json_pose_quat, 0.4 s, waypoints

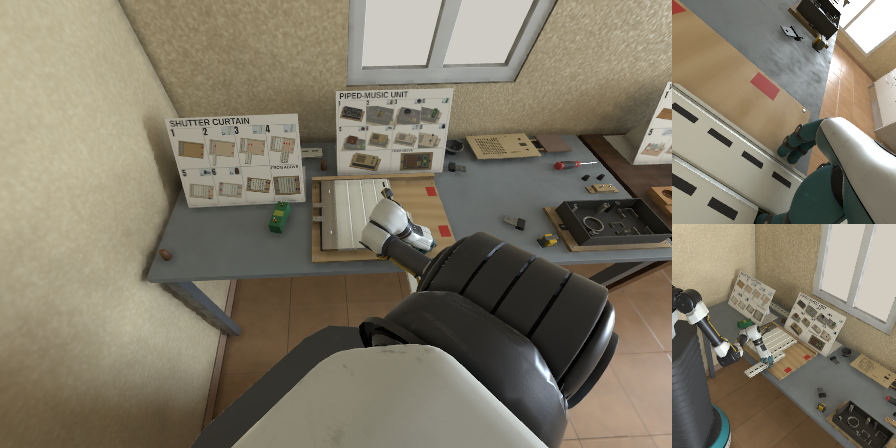R 207 -520 809, -3 0 -100, -62 -78 2, 62, tips 16 7 125, 23 85 126, 7 85 126, -10 43 56, -22 42 51. Base. Head -42 54. Camera 44 -54 1542, 44 -39 -81, -67 -74 0
{"arm": {"position": [0.207, -0.520, 0.809], "rotation": [0.005, 0.943, -0.331, -0.016], "gripper": 0.062, "thumb": [0.016, 0.007, 0.125], "index": [0.023, 0.085, 0.126], "middle": [0.007, 0.085, 0.126], "ring": [-0.010, 0.043, 0.056], "little": [-0.022, 0.042, 0.051]}, "base": [0.000, 0.000, 0.000], "head": [-0.732, 0.944]}

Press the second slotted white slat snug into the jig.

{"arm": {"position": [0.207, -0.519, 0.814], "gripper": 0.072, "thumb": [0.015, 0.003, 0.125], "index": [0.023, 0.091, 0.126], "middle": [0.007, 0.091, 0.126], "ring": [-0.010, 0.040, 0.064], "little": [-0.021, 0.040, 0.056]}}
